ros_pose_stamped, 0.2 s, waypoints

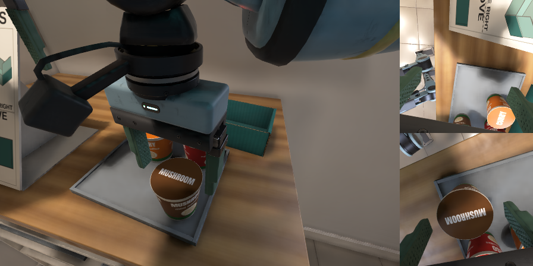R 401 45 976, 0 0 -100, 37 93 0, 93. L 450 274 1083, 0 0 -100, 93 -37 0, 110. Base. Head 3 38. Camera 248 4 1159, 79 4 -62, 5 -100 0
right_pose: {position: {x: 0.4008, y: 0.0447, z: 0.9762}, orientation: {x: -0.189, y: -0.982, z: -0.001, w: 0.002}}
right_gripper: {position: 0.0928}
left_pose: {position: {x: 0.4504, y: 0.2744, z: 1.0833}, orientation: {x: 0.829, y: 0.559, z: 0.000, w: 0.000}}
left_gripper: {position: 0.1100}
base: {forward: 0.0000, left: 0.0000, turn_left: 0.000}
head: {pan: 0.050, tilt: 0.664}

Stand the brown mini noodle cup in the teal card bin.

right_pose: {position: {x: 0.3998, y: 0.0437, z: 0.9622}, orientation: {x: -0.189, y: -0.982, z: -0.002, w: 0.002}}
